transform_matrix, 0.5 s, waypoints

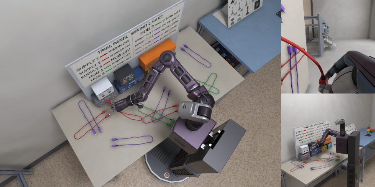R 484 133 164, 73 23 -64, -5 96 28, 3, tips 13 29 104, 13 50 105, 6 38 53, -8 35 47, -18 35 43. Base. Camera 96 320 1322, 25 -29 -92, -77 -64 -1
matrix: -0.678 -0.054 0.733 0.484 0.171 0.958 0.229 0.133 -0.715 0.281 -0.641 0.164; gripper: 0.003; thumb: 0.013 0.029 0.104; index: 0.013 0.050 0.105; middle: 0.006 0.038 0.053; ring: -0.008 0.035 0.047; little: -0.018 0.035 0.043
base: 0.000 0.000 0.000

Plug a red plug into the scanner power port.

matrix: -0.596 0.224 0.771 0.522 0.392 0.919 0.036 0.133 -0.701 0.324 -0.635 0.169; gripper: 0.000; thumb: 0.014 0.040 0.100; index: 0.015 0.039 0.102; ring: -0.008 0.034 0.048; little: -0.017 0.034 0.044
